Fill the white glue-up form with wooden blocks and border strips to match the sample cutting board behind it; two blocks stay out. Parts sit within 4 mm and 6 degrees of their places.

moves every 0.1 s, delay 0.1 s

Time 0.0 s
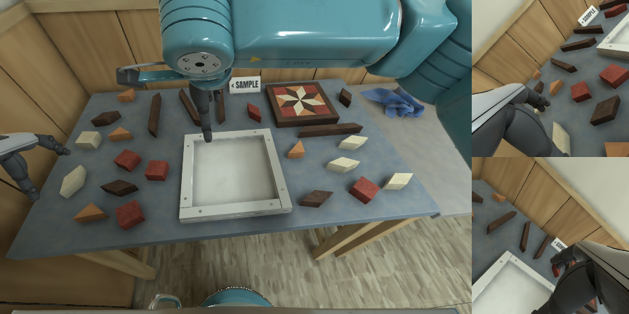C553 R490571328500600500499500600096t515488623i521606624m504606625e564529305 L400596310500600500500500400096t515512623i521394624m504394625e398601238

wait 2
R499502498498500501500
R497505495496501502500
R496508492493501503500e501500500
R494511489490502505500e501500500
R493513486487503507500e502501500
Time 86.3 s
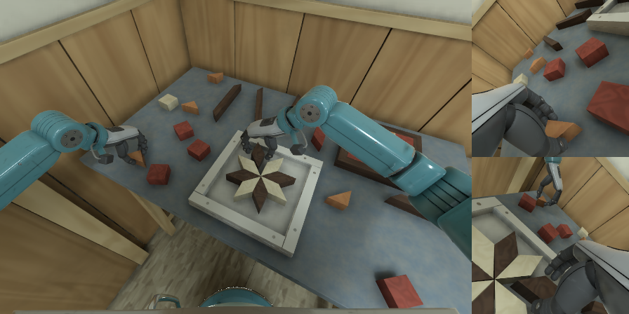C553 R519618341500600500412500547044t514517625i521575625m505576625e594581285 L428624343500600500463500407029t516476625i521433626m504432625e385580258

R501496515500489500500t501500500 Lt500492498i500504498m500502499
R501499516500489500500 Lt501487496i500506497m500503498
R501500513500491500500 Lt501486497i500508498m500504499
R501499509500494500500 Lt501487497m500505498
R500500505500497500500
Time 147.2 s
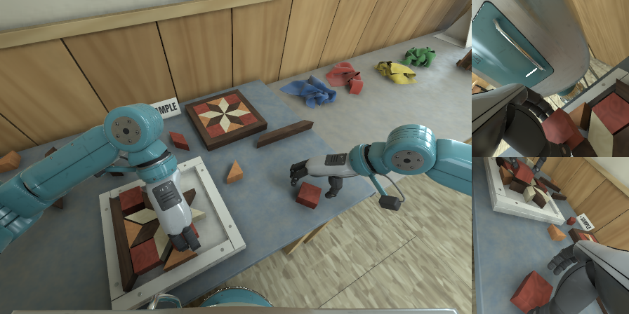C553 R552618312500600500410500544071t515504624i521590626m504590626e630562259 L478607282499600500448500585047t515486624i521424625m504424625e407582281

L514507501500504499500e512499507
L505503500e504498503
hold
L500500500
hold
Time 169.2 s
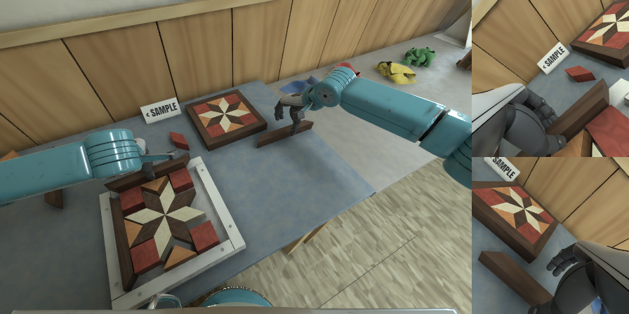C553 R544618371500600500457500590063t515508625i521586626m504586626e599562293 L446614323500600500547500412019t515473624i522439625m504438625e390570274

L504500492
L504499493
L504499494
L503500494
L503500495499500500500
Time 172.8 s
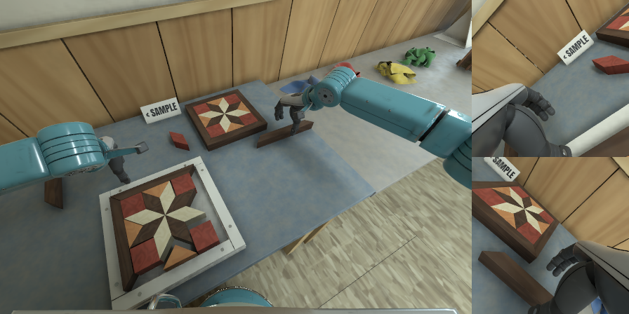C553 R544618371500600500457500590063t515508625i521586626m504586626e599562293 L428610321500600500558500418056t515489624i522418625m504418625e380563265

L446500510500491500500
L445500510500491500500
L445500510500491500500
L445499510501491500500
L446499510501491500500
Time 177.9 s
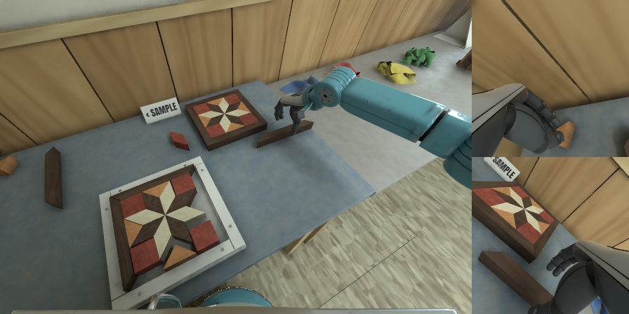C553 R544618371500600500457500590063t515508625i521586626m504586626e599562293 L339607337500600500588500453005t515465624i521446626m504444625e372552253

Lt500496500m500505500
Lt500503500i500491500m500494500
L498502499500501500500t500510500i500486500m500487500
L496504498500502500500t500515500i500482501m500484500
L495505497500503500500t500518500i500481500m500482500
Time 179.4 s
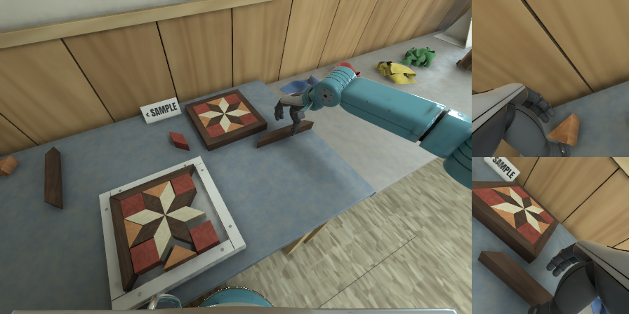C553 R544618371500600500457500590063t515508625i521586626m504586626e599562293 L331616333500600500581500441048t515485624i521422625m504422625e371552250

L497506499500501500500
L500505500
L500505500
L500509500
L500513500
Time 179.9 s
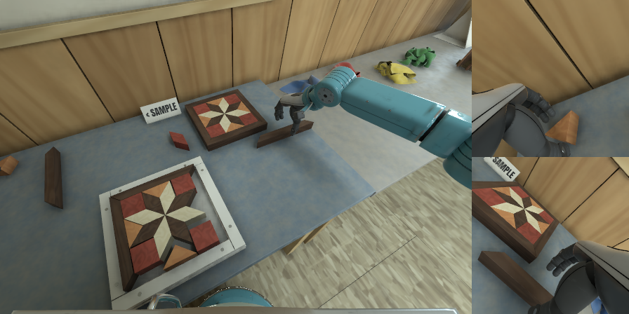C553 R544618371500600500457500590063t515508625i521586626m504586626e599562293 L330619333500600500580500439048t515485624i521422625m504422625e371553250

L500515500
L500514500
L500512500
L500510500
L500507500
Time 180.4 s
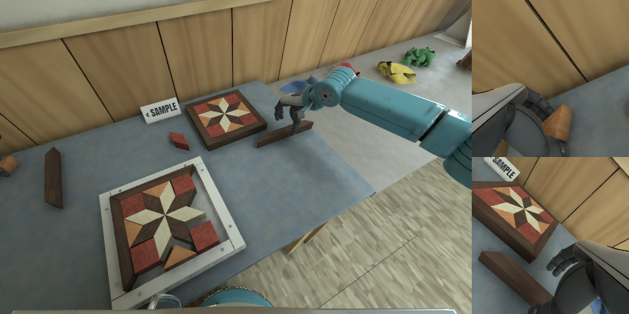C553 R544618371500600500457500590063t515508625i521586626m504586626e599562293 L330626333500600500580500440048t515485624i521422625m504422625e372556251

L500504499
L503501498500501500500
L505500496500502500500
L508500492500505500500
L511500489500508500500
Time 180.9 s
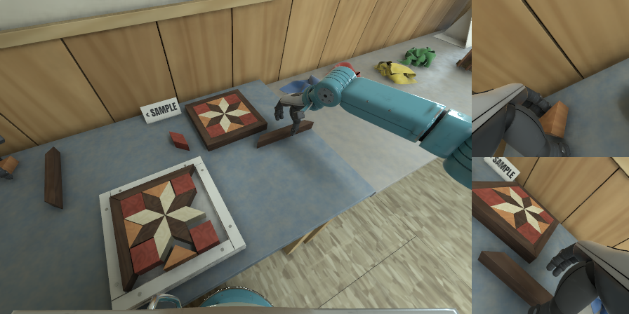C553 R544618371500600500457500590063t515508625i521586626m504586626e599562293 L332627331500600500578500438048t515485624i521422625m504422625e372557251

L513500486500511500500
L514500484500512499500
L514500483500513499500
L514500482500513500500
L513500481500512500500
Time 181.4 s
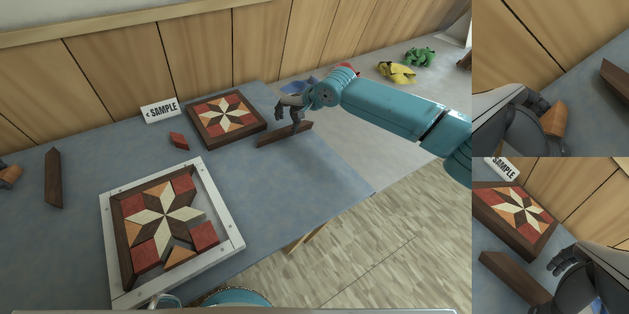C553 R544618371500600500457500590063t515508625i521586626m504586626e599562293 L339627324500600500563500423048t515485624i521422625m504422625e369550241

L512500481500510499500
L512500481500506499500
L512500482500500499500
L511500485500493500500
L511501488499487500500
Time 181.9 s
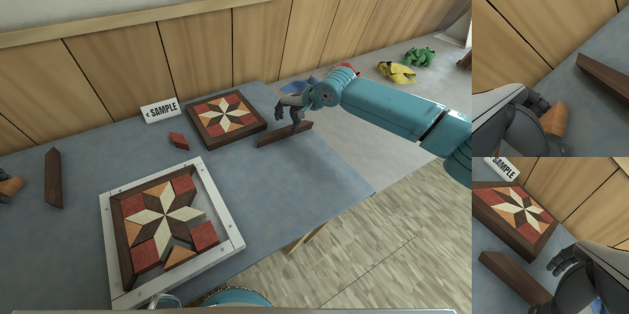C553 R544618371500600500457500590063t515508625i521586626m504586626e599562293 L345627314500600500556500417048t515485624i521422625m504422625e367541233

L510500490499484500500
L510500492500483500500
L510500493500482500500
L511500494500482500500
L512499494500483500500
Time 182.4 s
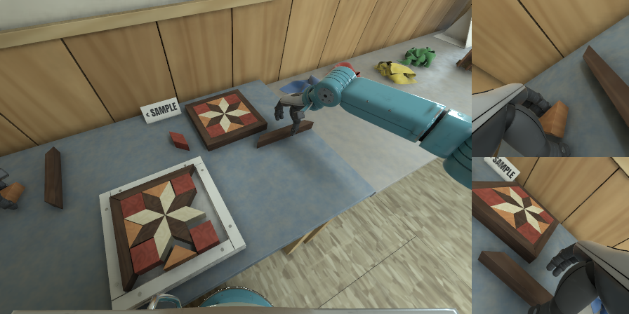C553 R544618371500600500457500590063t515508625i521586626m504586626e599562293 L351628309500600500578500437048t515485624i521422625m504422625e367539232

L512500495500483500500
L512500496500482500500
L513500496500482500500
L513501497500483500500
L513501498500483500500
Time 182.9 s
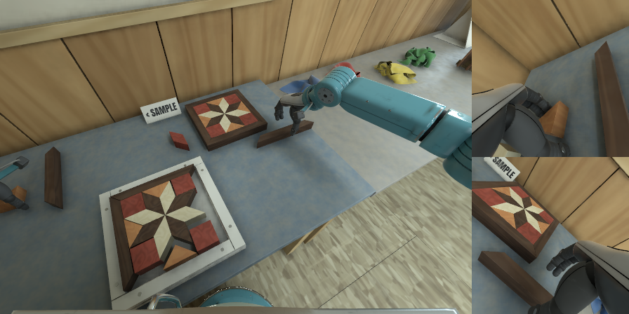C553 R544618371500600500457500590063t515508625i521586626m504586626e599562293 L357627306500600500594501466048t515485624i521422625m504422625e367543234

L513500499499483500500
L513500500499483500500
L512500500500484500500
L510500501500486500500
L508501501500490500500
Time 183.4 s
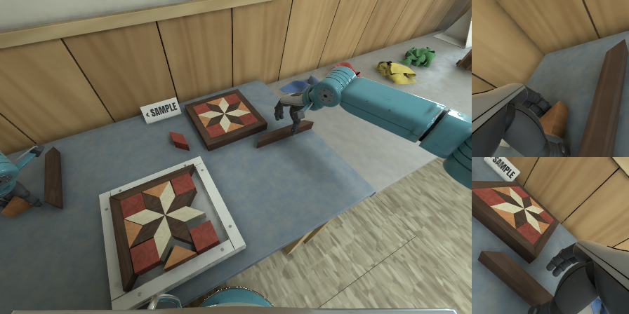C553 R544618371500600500457500590063t515508625i521586626m504586626e599562293 L364627306500600500600500496048t515485624i521422625m504422625e369550240

L505500501500493500500
L501499500
L498497500
L497492500
L498486500
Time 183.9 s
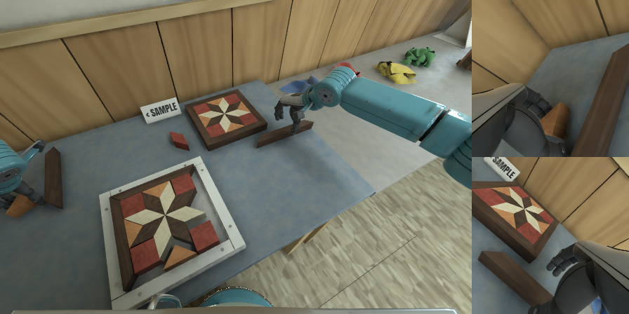C553 R544618371500600500457500590063t515508625i521586626m504586626e599562293 L365626306500600500600500505048t515485624i521422625m504422625e369552242

L500481500
L500479500
L500481500
L500485500
L500492500
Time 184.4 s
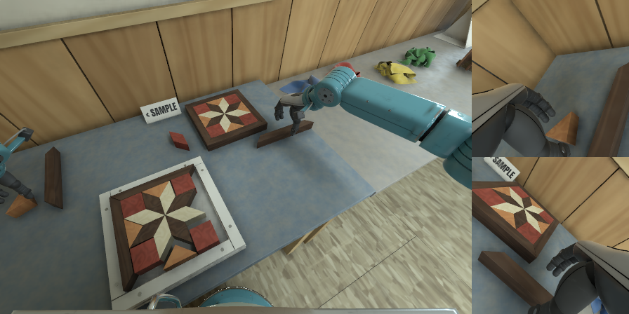C553 R544618371500600500457500590063t515508625i521586626m504586626e599562293 L365617306500600500600500504048t515485624i521422625m504422625e368548241

L500497500
hold
hold
L499492501500502499500t500501500i500499500m500499500
L499485501500505499500
L498485501500510500500
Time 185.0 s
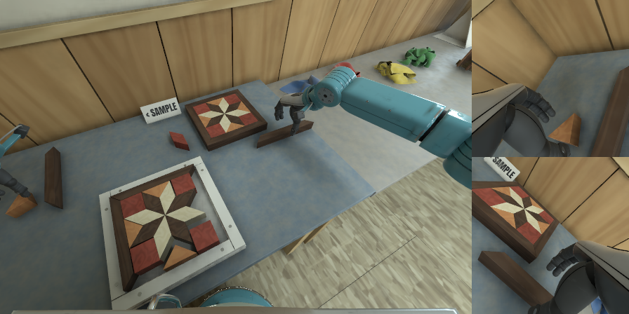C553 R544618371500600500457500590063t515508625i521586626m504586626e599562293 L365614306500600500600500503048t515485624i521422625m504422625e368547240

L496491502500514500500
L495496503500517500500
L495499503500519500500
L496499502500519500500
L496500502500519500500
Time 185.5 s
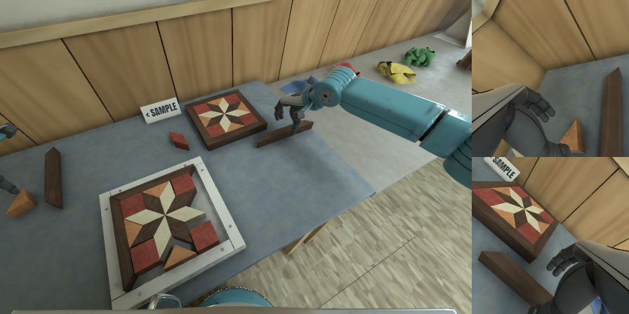C553 R544618371500600500457500590063t515508625i521586626m504586626e599562293 L363610308500600500597500477049t515485624i521421625m504421625e367540234

L495500502500519500500
L495500503500519500500e500491488
L495500503500519500500
L495499503501519500500
L495500502500519500500
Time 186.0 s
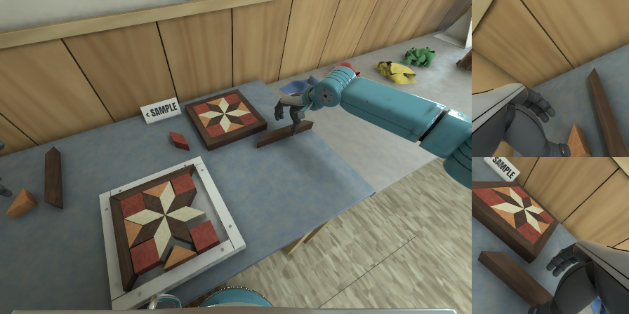C553 R544618371500600500457500590063t515508625i521586626m504586626e599562293 L360610309500600500583500445049t515485624i521421625m504421625e367535228

L495500502500519500500
L495500503500519500500
L496500503500519499500
L496499502501519499500
L496499502501519500500
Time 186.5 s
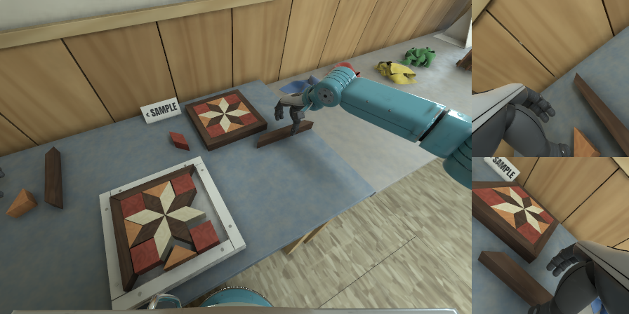C553 R544618371500600500457500590063t515508625i521586626m504586626e599562293 L358610310500600499559499419049t515485624i521421625m504421625e368531224

L496500502500519500500
L497500502500519500500
L498500501500520500500
L498500500500520500500
L498500500500519500500
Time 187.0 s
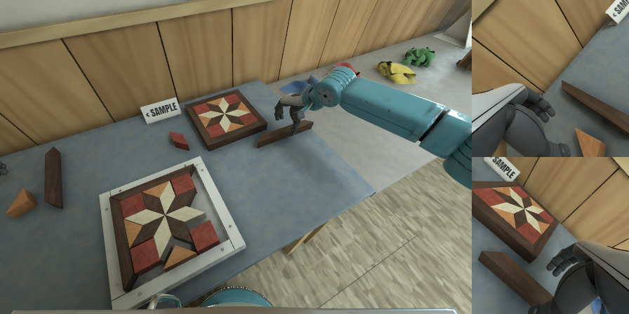C553 R544618371500600500457500590063t515508625i521586626m504586626e599562293 L356610311500600500527500404049t515485624i521421625m504421625e368528224

L499501501500519500500
L500501500500519500500
L500500500500520500500
L501500499500520500500
L502500499500520500500
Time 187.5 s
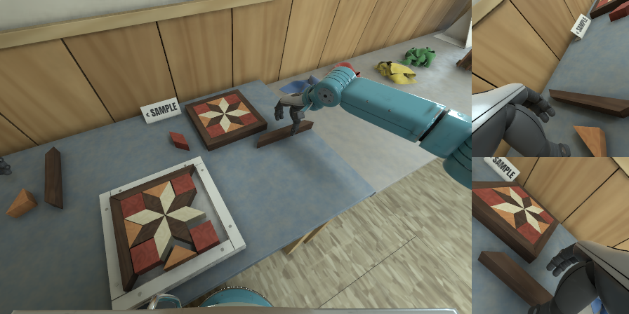C553 R544618371500600500457500590063t515508625i521586626m504586626e599562293 L356610311500600500492500400049t515485624i521421625m504421625e368532225

L503500499500520500500
L503500498500519500500
L503500497500519500500
L503500497500519500500
L503500497500520500500
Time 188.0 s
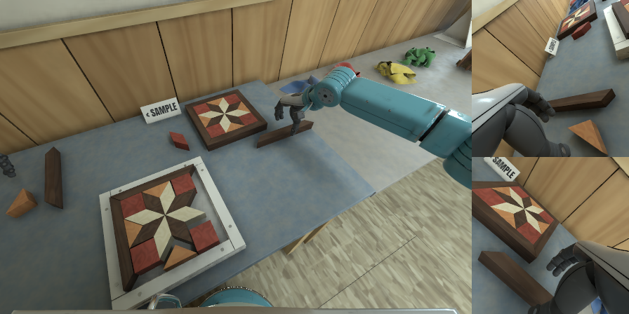C553 R544618371500600500457500590063t515508625i521586626m504586626e599562293 L357610310500600500458500409049t515485624i521421625m504421625e367536228

L504500498500520500500
L504500498500519500500
L504501497499519500500
L504500497499519500500
L504500497500519500500
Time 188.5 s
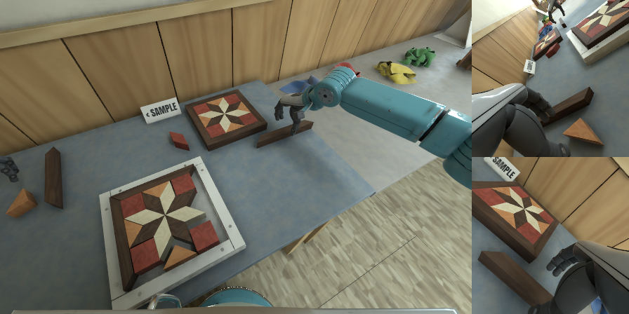C553 R544618371500600500457500590063t515508625i521586626m504586626e599562293 L359610309500600500428500430049t515485624i521421625m504421625e367541234

L504500497500519500500
L505500497500519500500
L504500497500519500500
L504501497500519500500
L504502497500519501500
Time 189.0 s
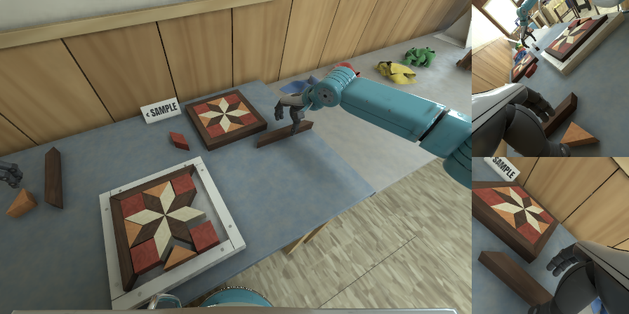C553 R544618371500600500457500590063t515508625i521586626m504586626e599562293 L361610307501600500408501460049t515485624i521421625m504421625e368545240

L504503497499518501500
L504508497499517500500
L504514498500515500500
L503519498500511500500
L501520499500506500500
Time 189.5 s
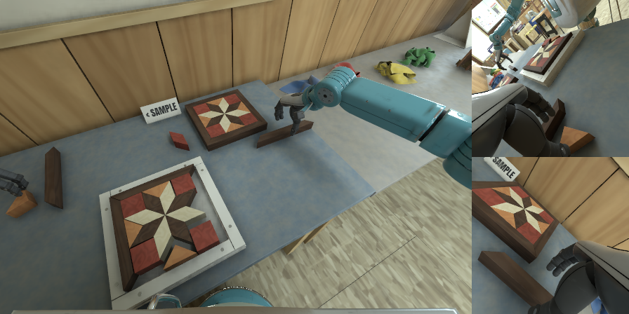C553 R544618371500600500457500590063t515508625i521586626m504586626e599562293 L363613306500600500400500491049t515485624i521421625m504421625e370549247

L500513499
hold
L500500500
hold
L500501500t500497500i500503500m500503500
L500507500500501500500t500495500i500505500m500505500
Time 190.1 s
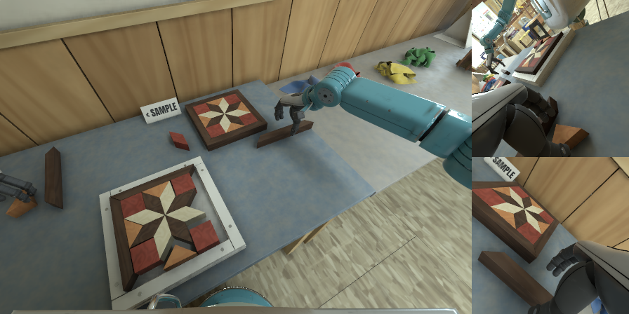C553 R544618371500600500457500590063t515508625i521586626m504586626e599562293 L364619306500600500400500496049t515485624i521421625m504421625e371552250

L500514499t500495500m500505500
L500515499t500495500i500505500m500505500
L500511500t500496500i500505500m500505500
Lt500496500i500505500m500505500
Lt500496500i500505500m500505500
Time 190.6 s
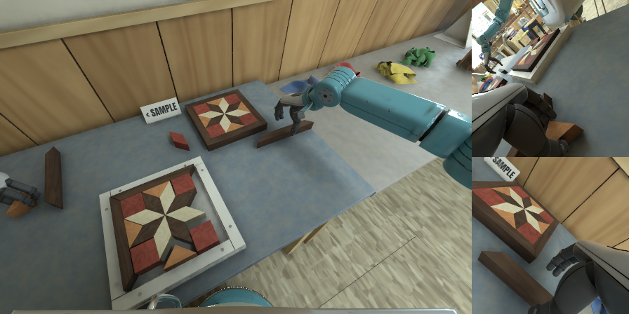C553 R544618371500600500457500590063t515508625i521586626m504586626e599562293 L364624305500600500400500497036t515479624i521428625m504428625e372554251

L500500500t500496500i500505500m500505500
Lt500496500i500505500m500505500
Lt500501500i500505500m500501500
Lt500496499i500501499m500501499
Lt501491498i500503499m500502499
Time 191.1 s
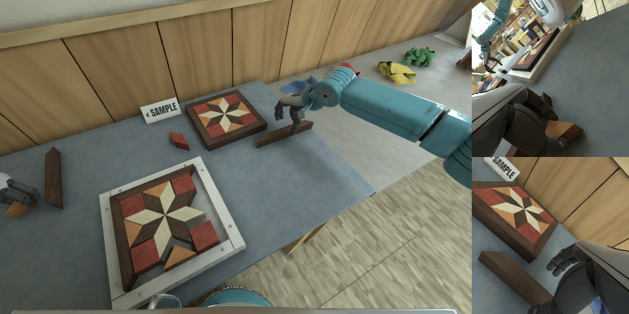C553 R544618371500600500457500590063t515508625i521586626m504586626e599562293 L364624305500600500400500497028t515477625i521435626m504433626e372555251

Lt501487497i500505498m500503499
hold
Li499507498m501505498
Lt500489498
L500498500m501506498
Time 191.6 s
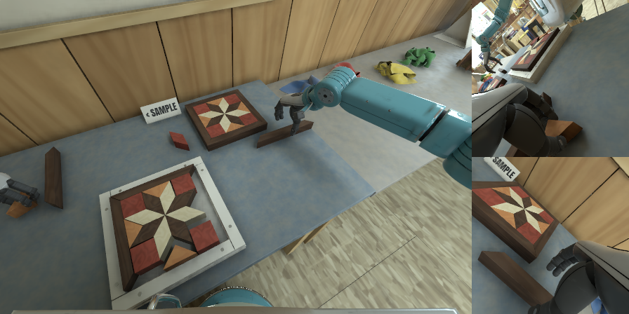C553 R544618371500600500457500590063t515508625i521586626m504586626e599562293 L364624305500600500400500497025t516474624i521435625m504433625e372555251

L500490500
L501479500
L505467501500499500500t501488497i499507498
L512461503500496500500
L528468505500490500500
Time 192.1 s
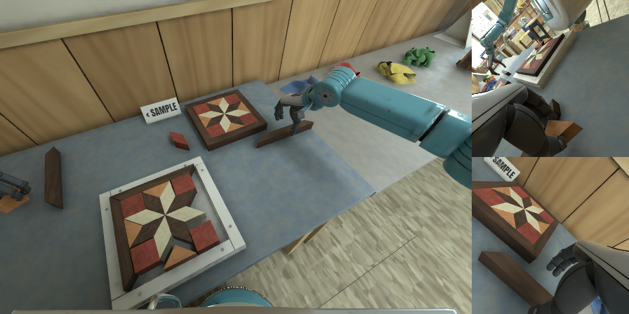C553 R544618371500600500457500590063t515508625i521586626m504586626e599562293 L365614306500600500400500496025t515474624i521435625m504433625e370551248

L544480508500484500500
L553490509500481499500
L556496510500481499500
L556499510500481499500
L555500510500480499500
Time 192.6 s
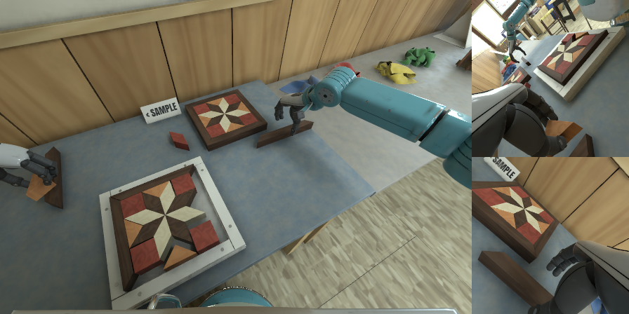C553 R544618371500600500457500590063t515508625i521586626m504586626e599562293 L389606310499600500406499467025t515474624i521435625m504433625e368543237

L555501509500480499500
L555501510501480499500
L556501510501481499500
L556500510501481499500
L556500510500481499500e505512526
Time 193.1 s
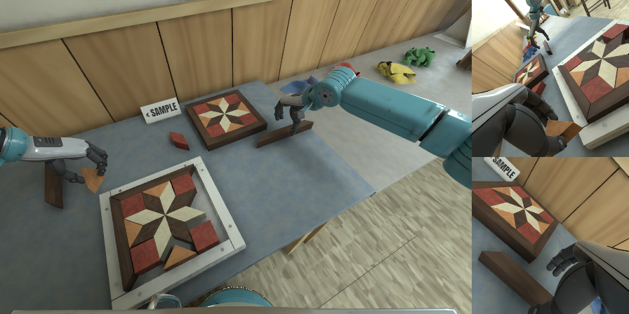C553 R544618371500600500457500590063t515508625i521586626m504586626e599562293 L419606315499600499423499436025t515474624i521435625m504433625e368543238

L555500510500480499500e508516532
L555499511501480500500e513521539
L555501510500480500500
L555499511501480500500
L555499511501480499500
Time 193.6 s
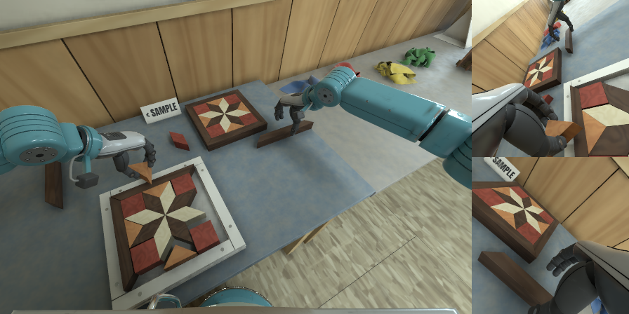C553 R544618371500600500457500590063t515508625i521586626m504586626e599562293 L448607320499600499450499413025t516474624i521435625m504433625e374554257

L555499510501480499500
L554500510500480500500e552524552
L554500510500480500500e559519549
L555500510501481500500e565516543
L555500509501481500500
